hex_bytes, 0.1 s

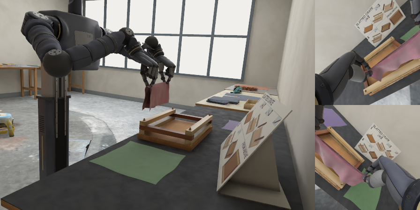R -28 101 985, 3 100 -2, 97 -4 -26, 0, tips 16 39 123, 19 53 124, 6 45 63, -10 43 56, -22 42 51. L 52 102 1190, 3 100 -1, -88 4 48, 0, tips 18 -39 123, 18 -55 124, 7 -45 63, -10 -43 56, -22 -41 51. Base. Camera 1160, 1 19 98, 100 -8 0

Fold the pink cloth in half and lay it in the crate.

8BC8578147DB7F1829FFF8008008008008008008008008008008008008008008007277C380C8377EB82AFFF800800800800800800800800800800800800800800800800800800
